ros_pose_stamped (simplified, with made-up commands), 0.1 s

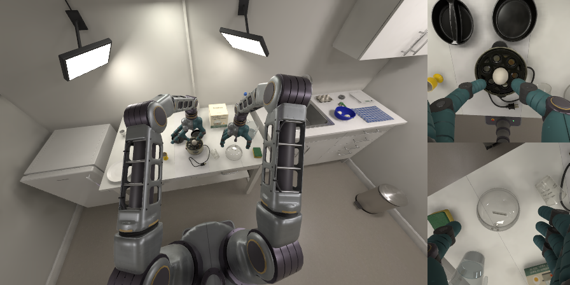R 719 -310 136, 0 0 -100, 42 91 0, 169, tips 0 -100 232, 37 96 235, 0 97 235, -37 96 235. L 826 16 150, 1 6 -100, -1 -100 -6, 55, tips 0 43 232, 37 -163 207, 0 -40 234, -37 -163 207. Camera 54 -16 1042, 61 -11 -78, -17 -98 0
right_pose: {position: {x: 0.7187, y: -0.3100, z: 0.1362}, orientation: {x: 0.217, y: 0.976, z: 0.000, w: 0.000}}
right_gripper: {position: 0.1685}
right_thumb: {thumb_x: 0.0000, thumb_y: -0.1002, thumb_z: 0.2322}
right_index: {index_x: 0.0368, index_y: 0.0964, index_z: 0.2345}
right_middle: {middle_x: 0.0000, middle_y: 0.0967, middle_z: 0.2345}
right_ring: {ring_x: -0.0368, ring_y: 0.0964, ring_z: 0.2345}
left_pose: {position: {x: 0.8258, y: 0.0165, z: 0.1505}, orientation: {x: -1.000, y: 0.004, z: -0.004, w: 0.028}}
left_gripper: {position: 0.0551}
left_thumb: {thumb_x: 0.0000, thumb_y: 0.0430, thumb_z: 0.2318}
left_index: {index_x: 0.0368, index_y: -0.1634, index_z: 0.2074}
left_middle: {middle_x: 0.0000, middle_y: -0.0404, middle_z: 0.2344}
left_ring: {ring_x: -0.0368, ring_y: -0.1635, ring_z: 0.2074}

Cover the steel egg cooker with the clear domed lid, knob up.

right_pose: {position: {x: 0.7186, y: -0.3087, z: 0.0935}, orientation: {x: 0.217, y: 0.976, z: -0.001, w: 0.001}}
right_gripper: {position: 0.1691}
right_thumb: {thumb_x: 0.0000, thumb_y: -0.1000, thumb_z: 0.2323}
right_index: {index_x: 0.0369, index_y: 0.0968, index_z: 0.2345}
right_middle: {middle_x: 0.0000, middle_y: 0.0971, middle_z: 0.2345}
right_ring: {ring_x: -0.0369, ring_y: 0.0969, ring_z: 0.2345}
left_pose: {position: {x: 0.8218, y: 0.0536, z: 0.1869}, orientation: {x: -1.000, y: 0.003, z: -0.001, w: 0.028}}
left_gripper: {position: 0.0554}
left_thumb: {thumb_x: 0.0000, thumb_y: 0.0439, thumb_z: 0.2317}
left_index: {index_x: 0.0369, index_y: -0.1638, index_z: 0.2068}
left_middle: {middle_x: 0.0000, middle_y: -0.0409, middle_z: 0.2343}
left_ring: {ring_x: -0.0369, ring_y: -0.1638, ring_z: 0.2068}
